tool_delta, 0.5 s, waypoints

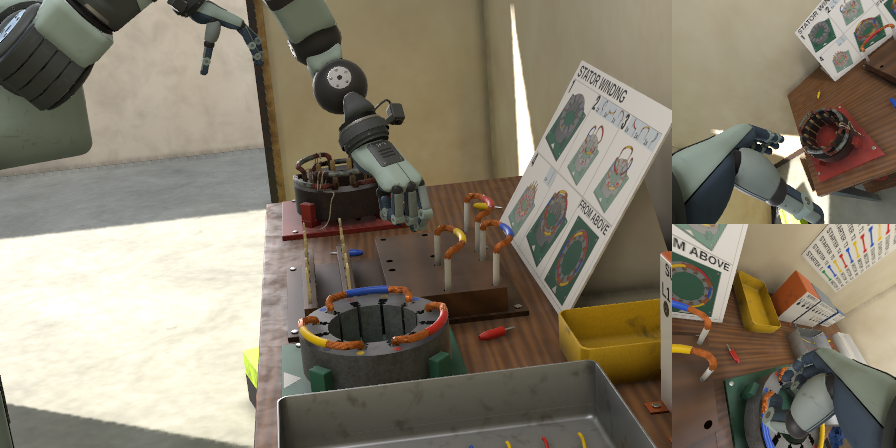R 45 424 1253, 0 100 2, 56 2 -83, 11, tips 14 22 90, 15 56 92, 5 37 62, -9 34 55. L -208 277 1792, 1 100 0, -93 1 -37, 81, tips 13 10 103, 18 -89 104, 3 -89 105, -11 -90 102. Base. Camera 574, -3 31 95, 99 10 0

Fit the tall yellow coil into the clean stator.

R609470512500498396501t500500500i500500500m500500500r500500500 L500500500 B500500500
